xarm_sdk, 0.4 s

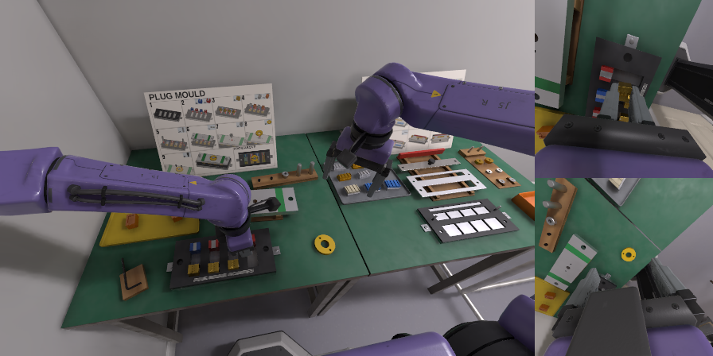R 420 -255 221, 0 0 -100, -65 -76 0, 94. L 366 3 79, 1 -8 -100, -100 -8 -1, 21. Base. Camera 128 -13 596, 66 -11 -74, -17 -99 0
right.set_servo_cartesian([419.7, -254.7, 220.6, -179.9, -0.2, -40.3])
right.set_gripper_position(850)
left.set_servo_cartesian([365.8, 3.3, 79.3, -179.6, -4.9, -85.2])
left.set_gripper_position(194)
base.move(0.0, 0.0, 0.0)

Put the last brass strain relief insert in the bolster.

right.set_servo_cartesian([419.8, -254.7, 220.6, -179.9, -0.2, -40.3])
left.set_servo_cartesian([342.8, -10.7, 64.0, -180.2, -5.3, -90.6])
left.set_gripper_position(4)
